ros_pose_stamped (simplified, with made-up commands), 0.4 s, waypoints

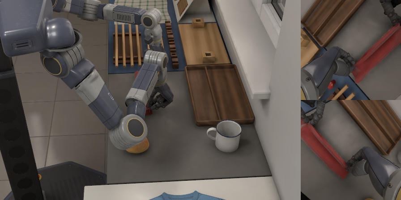R 404 -108 31, -47 13 -87, 88 2 -47, 0, tips 15 36 125, 24 48 125, 4 46 125, -10 43 56, -22 42 51. L 467 94 28, -47 13 -87, -74 49 47, 0, tips 16 -41 123, 24 -54 125, 6 -51 123, -10 -43 56, -22 -42 51. Base. Camera -55 -1379 1155, 26 73 -63, 94 -34 0
right_pose: {position: {x: 0.4037, y: -0.1077, z: 0.0309}, orientation: {x: -0.688, y: -0.681, z: 0.125, w: 0.218}}
right_gripper: {position: 0.0000}
right_thumb: {thumb_x: 0.0148, thumb_y: 0.0360, thumb_z: 0.1253}
right_index: {index_x: 0.0238, index_y: 0.0481, index_z: 0.1250}
right_middle: {middle_x: 0.0042, middle_y: 0.0459, middle_z: 0.1249}
right_ring: {ring_x: -0.0099, ring_y: 0.0432, ring_z: 0.0559}
right_little: {little_x: -0.0219, little_y: 0.0416, little_z: 0.0506}
left_pose: {position: {x: 0.4667, y: 0.0936, z: 0.0284}, orientation: {x: 0.474, y: -0.843, z: -0.179, w: 0.178}}
left_gripper: {position: 0.0000}
left_thumb: {thumb_x: 0.0161, thumb_y: -0.0413, thumb_z: 0.1231}
left_index: {index_x: 0.0242, index_y: -0.0538, index_z: 0.1248}
left_middle: {middle_x: 0.0062, middle_y: -0.0509, middle_z: 0.1232}
left_ring: {ring_x: -0.0101, ring_y: -0.0430, ring_z: 0.0557}
left_little: {little_x: -0.0219, little_y: -0.0418, little_z: 0.0507}
base: {forward: 0.0000, left: 0.0000, turn_left: 0.000}

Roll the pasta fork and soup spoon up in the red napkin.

right_pose: {position: {x: 0.4048, y: -0.1084, z: 0.0294}, orientation: {x: -0.689, y: -0.681, z: 0.124, w: 0.217}}
right_thumb: {thumb_x: 0.0177, thumb_y: 0.0612, thumb_z: 0.1156}
right_index: {index_x: 0.0204, index_y: 0.0379, index_z: 0.1213}
right_middle: {middle_x: 0.0052, middle_y: 0.0369, middle_z: 0.1198}
right_ring: {ring_x: -0.0103, ring_y: 0.0428, ring_z: 0.0554}
right_little: {little_x: -0.0213, little_y: 0.0412, little_z: 0.0512}
left_pose: {position: {x: 0.4676, y: 0.0935, z: 0.0273}, orientation: {x: 0.475, y: -0.843, z: -0.178, w: 0.177}}
left_thumb: {thumb_x: 0.0173, thumb_y: -0.0578, thumb_z: 0.1163}
left_index: {index_x: 0.0215, index_y: -0.0449, index_z: 0.1213}
left_middle: {middle_x: 0.0058, middle_y: -0.0457, middle_z: 0.1204}
left_ring: {ring_x: -0.0106, ring_y: -0.0426, ring_z: 0.0562}
left_little: {little_x: -0.0214, little_y: -0.0417, little_z: 0.0510}
